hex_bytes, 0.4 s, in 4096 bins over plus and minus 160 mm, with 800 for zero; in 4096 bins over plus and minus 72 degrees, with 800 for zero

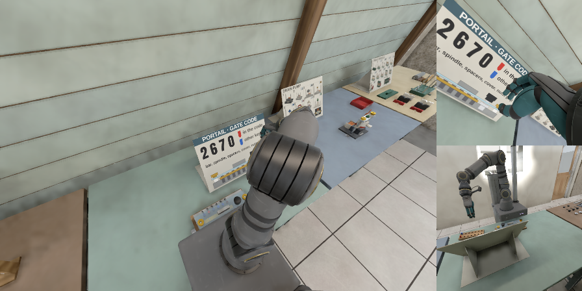R 209 481 469, 0 100 -2, -33 2 94, 18, tips 13 25 103, 20 55 104, 5 56 104. Base. Camera 763, 0 74 68, 100 0 0

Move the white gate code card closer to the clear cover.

9DBB7368B9417E6774AD8800800800800800800800800800800800800
